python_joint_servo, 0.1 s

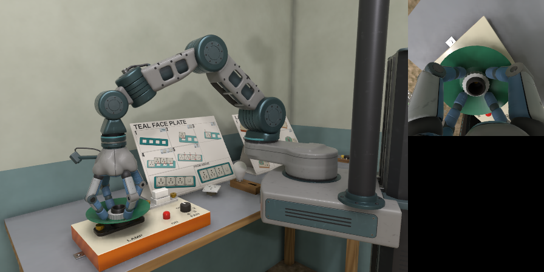R joints 18 -73 41 82 0 57 161, 480 326 88, 0 0 -100, -28 -96 0, 60, tips 0 -40 156, 39 0 156, 0 39 157, -39 0 157. Torso joints 589. Base. Camera -25 831 374, 45 -88 -15, -89 -45 -2
arm.servo_j([0.311, -1.276, 0.716, 1.429, 0.003, 0.998, 2.818])
arm.gripper.move(0.060)
arm.move_thumb(0.000, -0.040, 0.156)
arm.move_index(0.039, 0.000, 0.156)
arm.move_middle(0.000, 0.039, 0.157)
arm.move_ring(-0.039, 0.000, 0.157)
torso.move(0.589)
base.move(0.000, 0.000, 0.000)

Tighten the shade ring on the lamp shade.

arm.servo_j([0.313, -1.275, 0.712, 1.429, -0.004, 1.001, 2.632])
arm.gripper.move(0.062)
arm.move_index(0.040, 0.000, 0.157)
arm.move_middle(0.000, 0.041, 0.158)
arm.move_ring(-0.042, 0.000, 0.157)
